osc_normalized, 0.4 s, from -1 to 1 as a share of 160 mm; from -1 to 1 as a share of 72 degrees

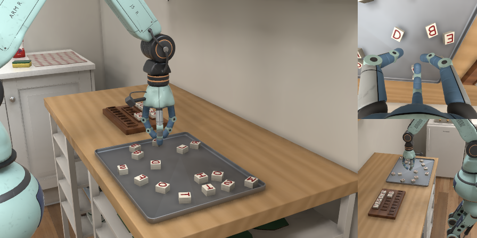R 439 17 957, -1 1 -100, 39 92 1, 32, tips 0 -42 147, 13 8 147, -13 8 147. Base. Camera 1 -952 1377, 43 84 -33, 89 -46 -1

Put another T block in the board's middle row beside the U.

[-0.078, -0.592, 0.002, -0.002, 0.002, -0.471, 0.55, 0.000, 0.000, 0.000, 0.000, 0.000, 0.000, 0.000, 0.000, 0.000, 0.000, 0.000, 0.000]
